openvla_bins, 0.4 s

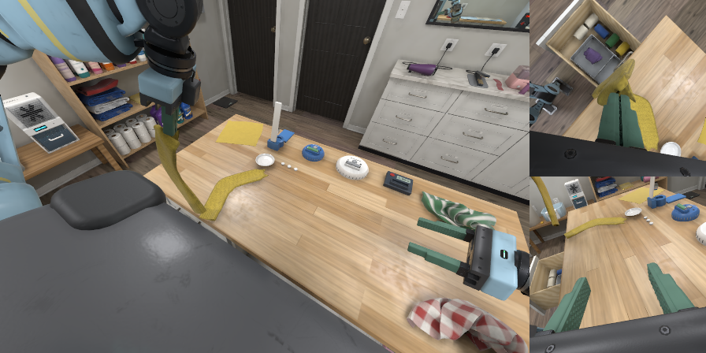R 330 125 395, -70 -23 68, 68 -53 52, 68. L -194 -100 383, -37 61 70, 8 -73 67, 1. Base. Head 32 47. Camera 1391, 0 -68 -73

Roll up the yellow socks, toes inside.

128 128 128 128 128 128 158 128 128 128 128 128 128 1 128 128 128 128 128
